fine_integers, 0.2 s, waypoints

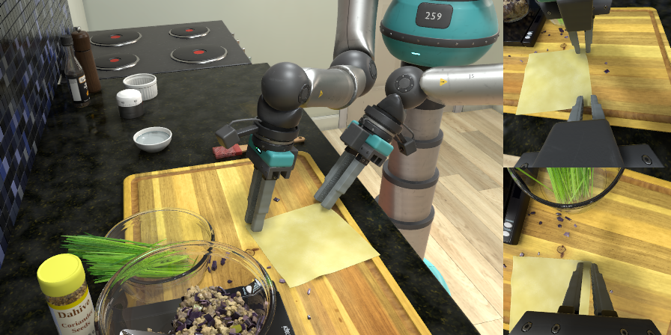R 552 -159 35, 20 -14 -97, -62 -79 -2, 14. L 445 -76 36, 49 -39 -78, -62 -78 0, 14. Camera 1087 133 517, -74 -41 -53, -47 88 -2
55182,-15896,3463,28851,-10021,3640,1445,44542,-7587,3570,26195,-9168,9187,1382

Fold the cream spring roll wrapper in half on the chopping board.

55219,-15933,3046,28794,-10162,3601,746,44719,-7493,3170,26291,-9036,9134,897
